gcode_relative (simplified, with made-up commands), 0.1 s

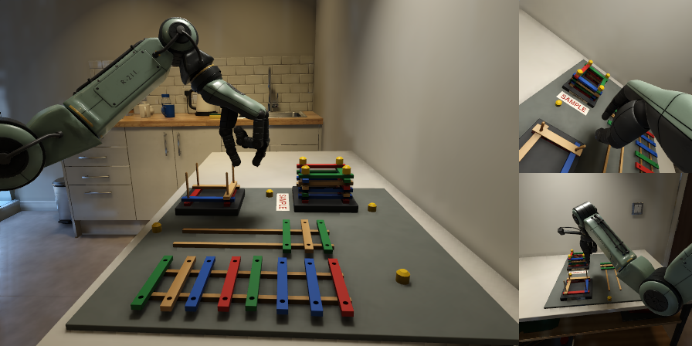R 592 299 136, 0 -1 -100, 99 -12 0, 10, tips 19 35 149, 21 77 150, 8 52 89, -14 48 79. Base. Camera 605 -366 284, 2 96 -26, 100 -3 -2

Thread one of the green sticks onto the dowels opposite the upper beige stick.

G91 G1 X11.6 Y-20.1 Z-6.8 A0.0 B0.0 C0.0 S10.0
